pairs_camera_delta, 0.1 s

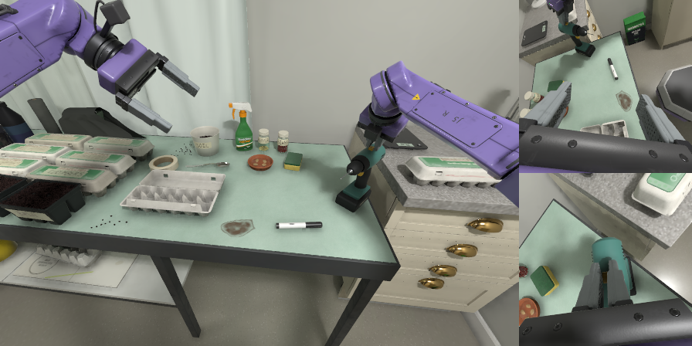R 329 -85 593, 30 41 86, 67 55 -50, 12. L -159 -132 411, 76 53 38, -36 83 -43, 94. Camera 491, 0 -81 -58

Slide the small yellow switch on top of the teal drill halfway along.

R: position x=+0 y=+1 z=-1 rotation rx=-0.5 ry=+0.0 rz=+0.0 grip=+40 | L: position x=+0 y=+0 z=-1
